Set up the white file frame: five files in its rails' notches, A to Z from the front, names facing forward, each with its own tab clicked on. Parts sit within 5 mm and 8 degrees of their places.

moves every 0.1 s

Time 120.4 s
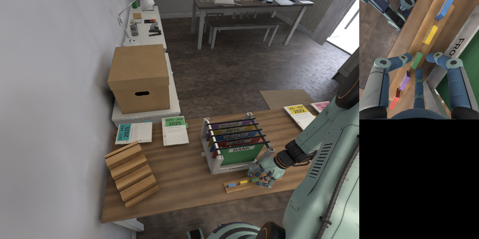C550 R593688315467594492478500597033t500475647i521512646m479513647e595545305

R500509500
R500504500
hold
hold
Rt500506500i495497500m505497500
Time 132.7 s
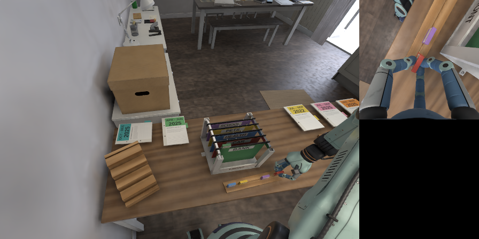C550 R622684321467594493478500598004t500486645i505506642m495506642e607550300

R500495500
hold
hold
hold
R500494500
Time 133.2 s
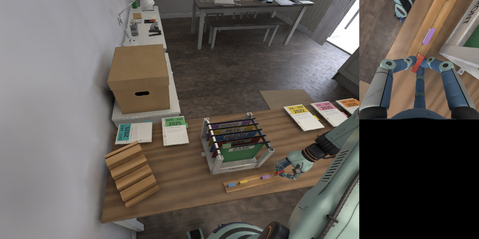C550 R622683321466594493478500598004t500486645i505506642m495506642e607549299

R500485500
R500472499
R498460499
R494452500500501500500
R489449503499501499500
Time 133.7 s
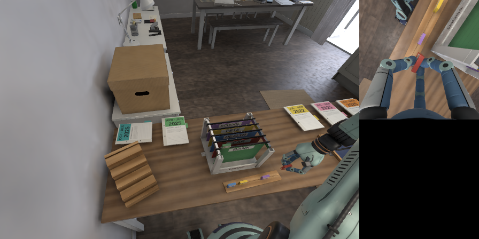C550 R620663321467594493479500598004t500486645i505506642m495506642e600537293

R481452507499501499500
R474456511
R467464514500501500500
R461470517
R457479520499501500500
